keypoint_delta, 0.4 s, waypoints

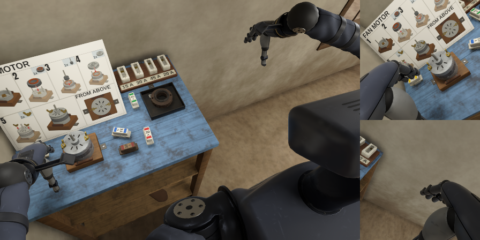R 279 572 650, 0 100 0, -32 0 95, 96, tips 15 -12 123, 21 106 124, 4 106 125, -13 107 122, -28 104 102. L -325 642 244, 0 100 0, 41 0 -91, 96, tips 15 13 123, 21 -105 125, 4 -107 125, -12 -106 122, -28 -104 102. Base. Camera 844, 3 84 54, 100 -3 0

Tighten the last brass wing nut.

done
